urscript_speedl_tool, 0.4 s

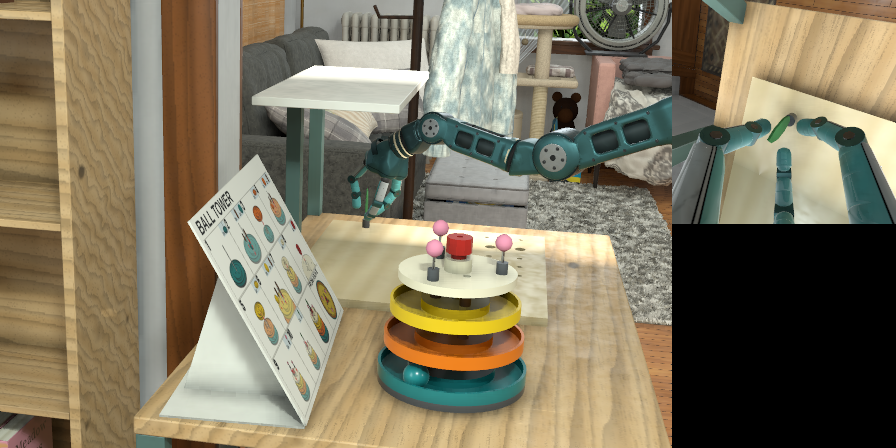R 86 523 2016, -30 93 20, 85 36 -39, 35, tips 0 -26 153, 22 13 152, -22 13 152. Base. Camera 585, 1 27 96, 100 -3 0

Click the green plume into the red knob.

speedl(in_tool([0.030, -0.011, 0.013, 0.01, -0.07, 0.13]), a=5)
rq_move(195)
set_thumb([0.000, 0.000, 0.000])
set_index([0.000, 0.000, 0.000])
set_middle([0.000, 0.000, 0.000])
set_base([0.000, 0.000, 0.000])
